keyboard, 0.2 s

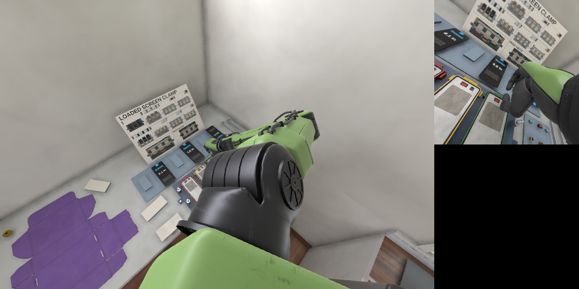R -33 738 496, -5 100 5, -68 -7 73, 3, tips 18 34 106, 18 60 108, 7 44 74, -10 40 66. Base. Head -68 53. Camera 807, 0 79 61, 100 0 0

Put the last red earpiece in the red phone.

> d4 r8 w25 i1 q1 z5 thumb -1 -4 0 index -1 4 0
